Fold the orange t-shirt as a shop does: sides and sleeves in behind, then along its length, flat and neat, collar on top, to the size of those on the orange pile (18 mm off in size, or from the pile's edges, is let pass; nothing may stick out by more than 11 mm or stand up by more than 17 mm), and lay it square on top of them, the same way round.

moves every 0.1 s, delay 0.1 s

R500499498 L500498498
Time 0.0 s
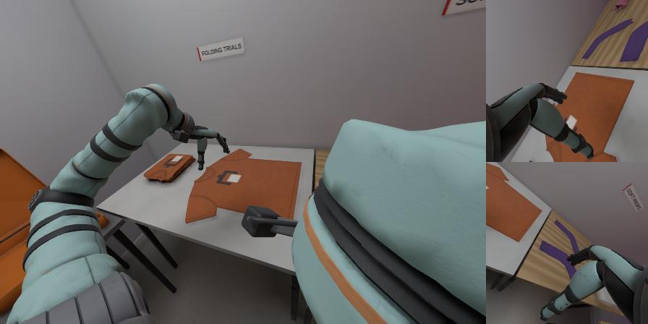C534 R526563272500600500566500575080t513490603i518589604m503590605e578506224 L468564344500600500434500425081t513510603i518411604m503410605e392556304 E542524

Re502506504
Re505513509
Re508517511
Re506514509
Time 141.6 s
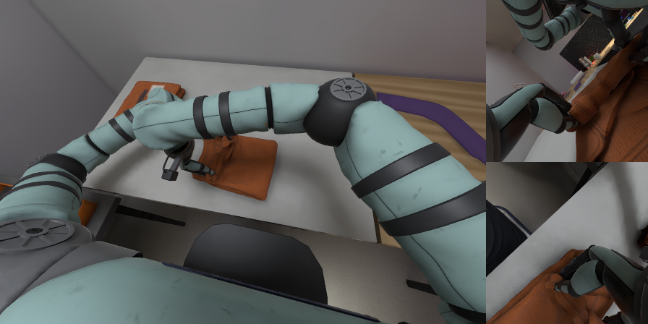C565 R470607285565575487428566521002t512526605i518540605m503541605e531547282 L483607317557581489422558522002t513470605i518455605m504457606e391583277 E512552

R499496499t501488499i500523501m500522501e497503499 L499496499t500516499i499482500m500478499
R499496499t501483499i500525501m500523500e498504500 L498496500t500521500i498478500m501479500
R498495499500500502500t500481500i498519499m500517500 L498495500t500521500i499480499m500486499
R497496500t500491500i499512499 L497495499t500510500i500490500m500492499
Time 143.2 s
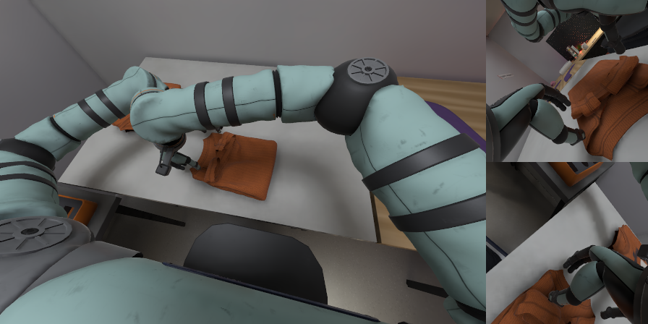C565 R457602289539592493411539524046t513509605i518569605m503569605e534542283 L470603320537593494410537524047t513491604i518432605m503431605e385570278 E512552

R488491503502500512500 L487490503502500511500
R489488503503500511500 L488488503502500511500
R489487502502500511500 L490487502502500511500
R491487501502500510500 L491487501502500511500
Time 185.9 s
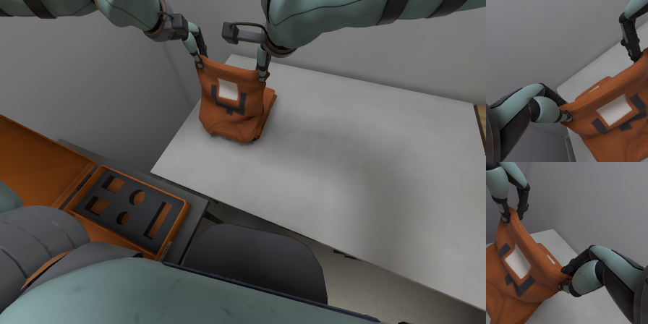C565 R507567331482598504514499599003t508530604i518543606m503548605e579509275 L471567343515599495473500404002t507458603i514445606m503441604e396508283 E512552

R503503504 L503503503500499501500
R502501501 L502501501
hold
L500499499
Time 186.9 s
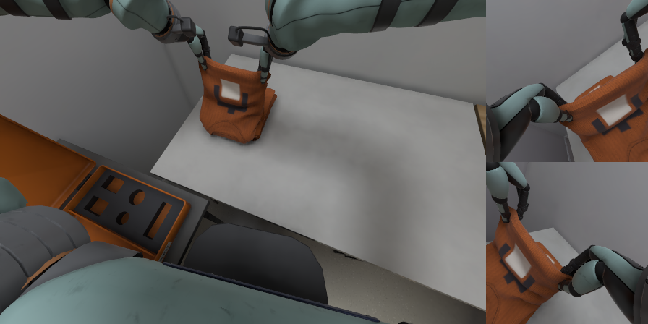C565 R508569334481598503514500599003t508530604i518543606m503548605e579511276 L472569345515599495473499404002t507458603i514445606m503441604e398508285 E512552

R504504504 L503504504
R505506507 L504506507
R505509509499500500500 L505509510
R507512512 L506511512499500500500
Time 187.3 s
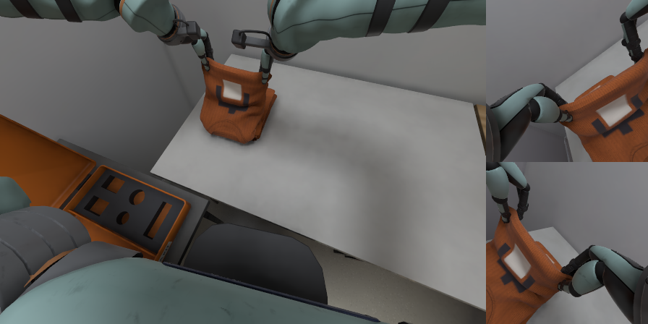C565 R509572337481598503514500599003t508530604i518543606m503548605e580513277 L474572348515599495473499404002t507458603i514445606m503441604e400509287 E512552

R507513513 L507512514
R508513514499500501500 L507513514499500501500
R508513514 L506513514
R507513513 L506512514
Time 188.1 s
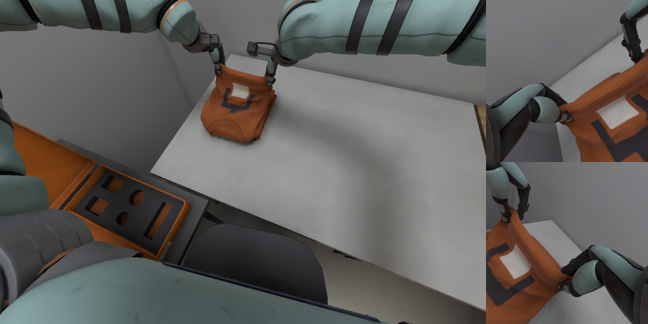C565 R515585350480598499514504599003t508530604i518543606m503548605e579525281 L479585361513599491473495404002t507458603i514445606m503441604e411516297 E512552

R507513514499500501500 L507512514499500501500
R508513514499500501500 L507512514499500501500
R508513514499500501500 L506513513
R507513513499500500500 L506512513499500500500
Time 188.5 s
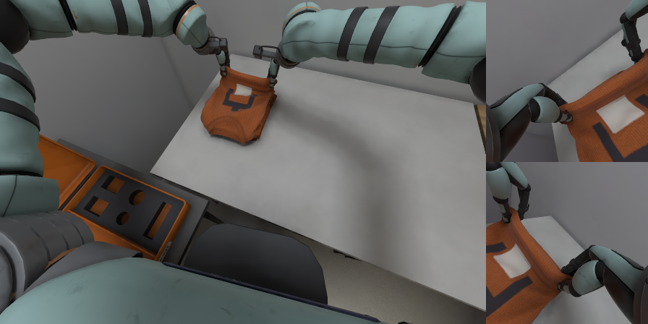C565 R518592357478598496513507599003t508530604i518543606m503548605e577532283 L482592368512599488473492404002t507458603i514445606m503441604e417521302 E512552

R506512512499500500500 L506510512499500501500
R506510511499500501500 L505510511
R506508509 L504508509500499500500
R505506507500500500500 L504506507499500500500
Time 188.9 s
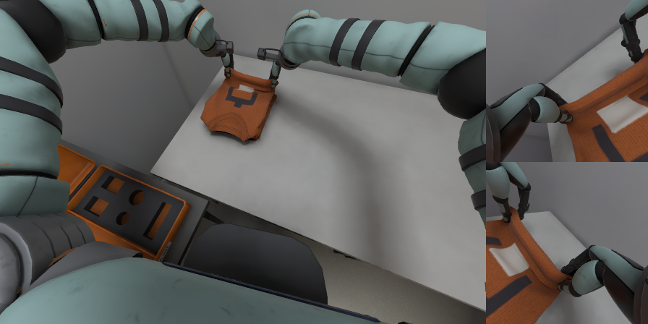C565 R520597362477597494513509599003t508530604i518543606m503548605e574538284 L484597374511598486473490404002t507458603i514445606m503441604e423526305 E512552

R504505506500500500500 L503504506
R504503504 L502503504
R502501502500500500500 L502501503
R501500501 L502500501
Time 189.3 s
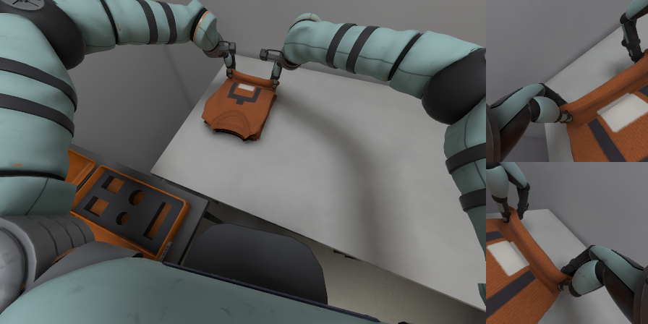C565 R521600365477597494513510599003t508530604i518543606m503548605e572541285 L485599377511598485473489404002t507458603i514445606m503441604e427530307 E512552

hold
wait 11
L500498499
R502498499501500500500t507525489i497482491m501495497 L500498500501500500500t508479489i503520492m501506498
R502498501503500499500t506506497i499504500m500507500 L501498501503500499500t506501499i503505498m501499500
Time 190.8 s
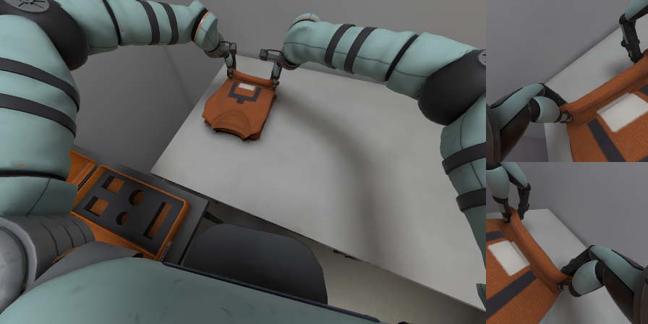C565 R521600366477597494513510599003t508530604i518543606m503548605e571542285 L485600377511598485473489404002t507458603i514445606m503441604e427530307 E512552

R502498502504500499500t505484501i500521501m500515501 L502498501504500499500t505526502i502489500m500491501
R502498501504500499500t504477501i500527500m500518501 L502498501504500499500t504529501i500483500m500489501
R502497501504500498500t503475500i499523497m500516500 L502498501504500498500t503529499i500482499m500490500
R501497501504500498500t501487499i499511498m500510500 L502498501504500498500t500518499i500491499m500495500
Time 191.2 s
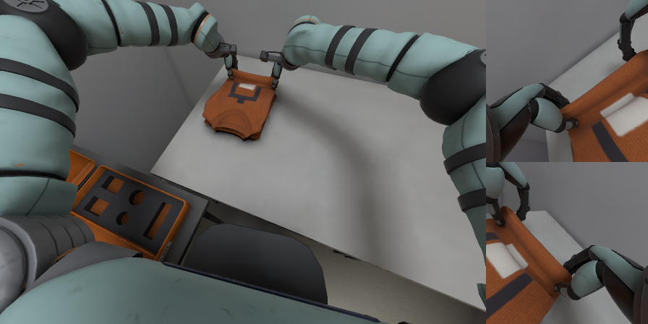C565 R522600367479598498514505599028t512519605i518560607m503561605e572541285 L486600378513599490473494404028t513476606i517437606m503434605e427530307 E512552

R501497501504500499500t500496499 L502498501504500499500t499508499i500498499m500499500
R502497502504500499500t499501500 L502498501504500499500i500501500
R502497502504500498500i500499500e496499501 L502497502504500498500
R501497501504500498500 L502497502504500498500
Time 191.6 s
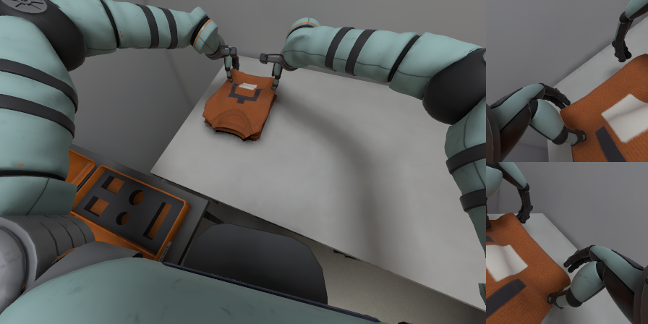C565 R523600369481598504514498599051t513507604i518571605m503570605e572541285 L487599380515599496473500404051t513492604i518429605m504429605e426530307 E512552

R501497501504500498500 L502498502504500498500
R502497502505500498500 L502498502505499498500
R502497502505500498500 L502497502505499498500
R502496502504500499500 L502496502504500499500e505500501
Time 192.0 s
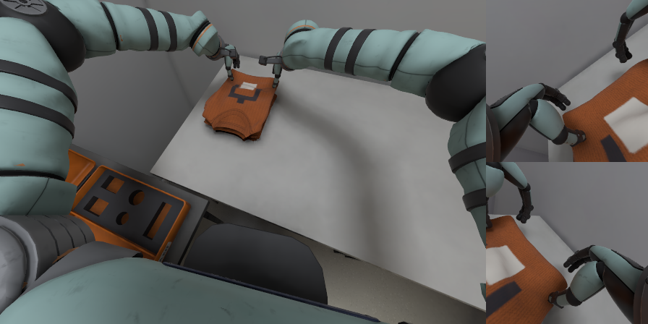C565 R523599370484598511513491599050t512508604i518571605m503571605e572540285 L487599382518598503473507404050t512492604i518429605m504430605e426531307 E512552

R502496502504500499500 L501497501504500499500
R502496501504500498500 L502496501504500498500
R502495501504500498500 L502495501504500498500
R502493502504500499500 L502494502504500499500
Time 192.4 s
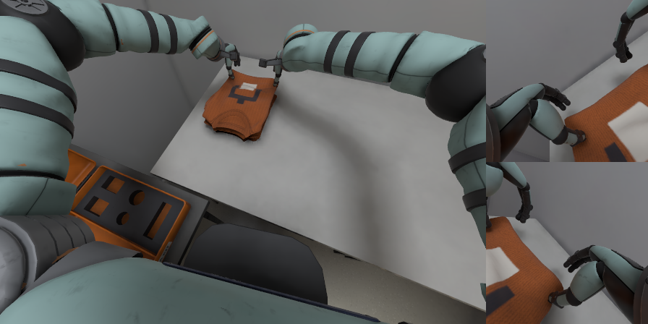C565 R524598372487598516513485598050t512508604i518571605m503571605e572540285 L488598384520598508474514405050t513492604i518429605m504430605e426531307 E512552

R502492502503500499500 L502493502503500499500
R503490502503500499500 L502491502503500499500
R502489501503500499500 L502489501503500499500
R501489500502500499500 L501489499503500499500
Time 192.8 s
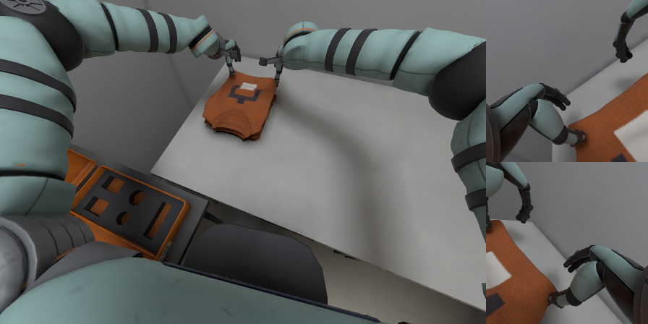C565 R525595374489597521513480597050t512508604i518571605m503571605e572539285 L489596386522597513474519405050t513492604i518429605m504430605e425530307 E512552

R501489499502500499500 L500489499502500499500
R501488498 L500488498501500499500
R501487498502500499500 L501487498502500499500
R500487498 L501487497
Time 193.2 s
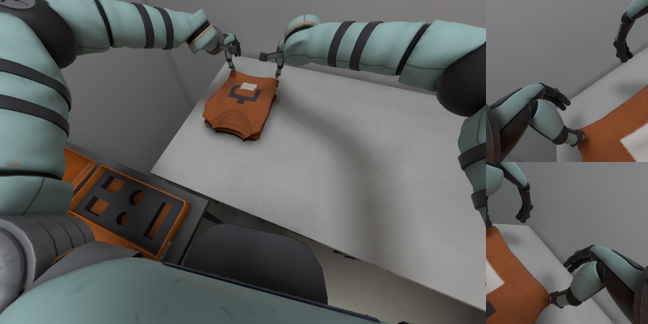C565 R525591375490597524513477597050t512508604i518571605m503571605e573536284 L489591386524596516474522406050t513492604i518429605m504430605e424529306 E512552

R500486497501500500500 L500487496501500500500
R500485496501500500500 L499485496501500500500
R499484496e499492499 L499484496
R499485496e498491499 L500485495
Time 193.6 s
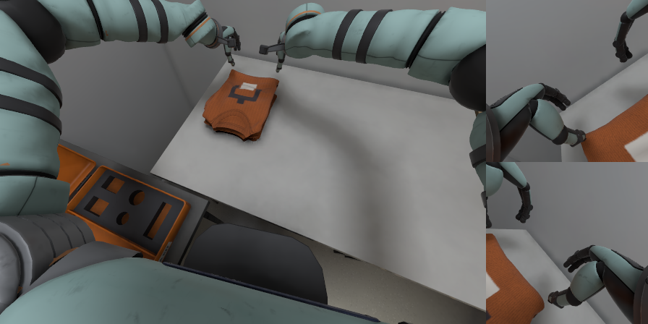C565 R525585374491596526512475596050t512508604i518571605m503571605e574533284 L489586386524595518474524406050t513492604i518429605m504430605e423526305 E512552

R500490497 L500490496
hold
hold
hold
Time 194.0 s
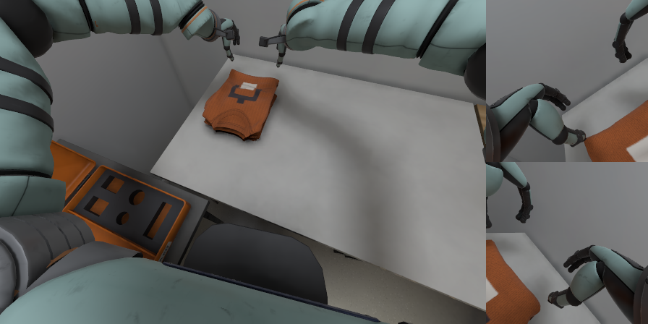C565 R525581374491596526512475596050t512508604i518571605m503571605e574530283 L489582385524595518474525407050t513492604i518429605m504430605e422523304 E512552

hold
hold
R500498497 L501498498
hold
R501498498 L501498498
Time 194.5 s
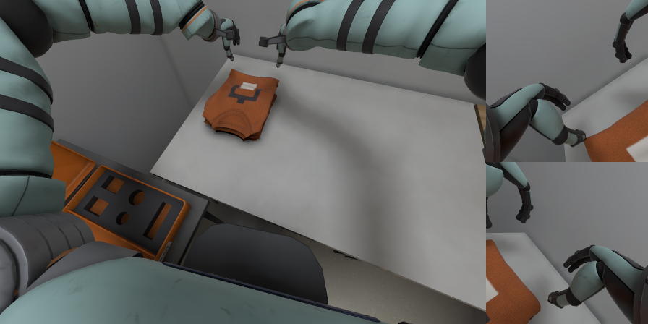C565 R524581373491596526512475596050t512508604i518571605m503571605e574530283 L489582385524595518474524407050t513492604i518429605m504430605e422523304 E512552

hold
hold
R500498495 L499497495
R499498491500499500500 L498496492
R499497487499498500500 L496496489499500500500
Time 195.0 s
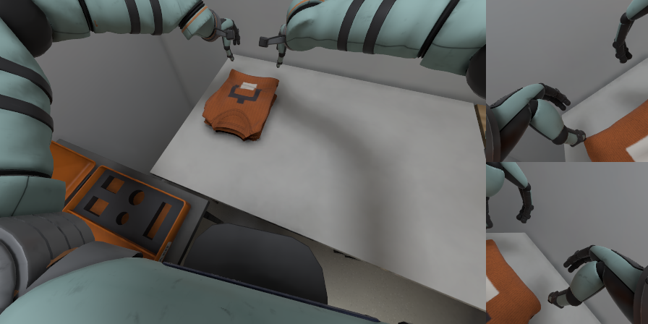C565 R524581373491596526512475596050t512508604i518571605m503571605e575530283 L489582384524595518474524406050t513492604i518429605m504430605e421523304 E512552

R498496483498497501500 L494495486498500501500
R497496479497496501500 L492493483498500501500
R497496477497496501500 L492492482497500501500
R497496477497496501500 L492493481497500501500
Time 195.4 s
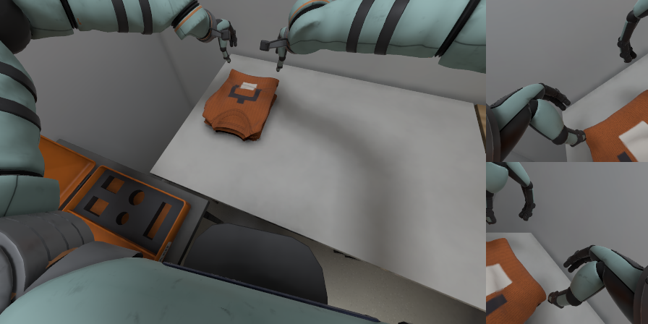C565 R523581366489597523508477597049t512508604i518571605m503571605e579527281 L486580379524596516474522406050t513492604i518429605m504430605e417520302 E512552

R497496477497496501500 L491493481497500501500
R497496477497496501500 L491493482497500501500
R497496477497496500500 L491493481497500502500
R496496477497496500500e506492495 L491493481497501502500
